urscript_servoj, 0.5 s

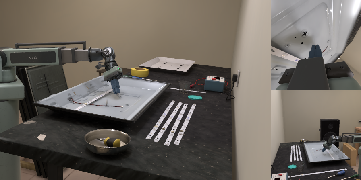R joints 34 96 51 58 -33 -77 -58, 548 -470 46, -3 -61 -79, 45 -71 54, 2. Camera -118 -1798 433, 49 84 -24, 87 -49 7
servoj([0.5889, 1.6836, 0.051, 0.058, -0.5675, -1.3414, -1.0179])
rq_move(250)

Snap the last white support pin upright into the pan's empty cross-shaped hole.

servoj([0.6343, 1.7111, 0.040, 0.047, -0.3528, -1.2338, -0.8066])
rq_move(255)
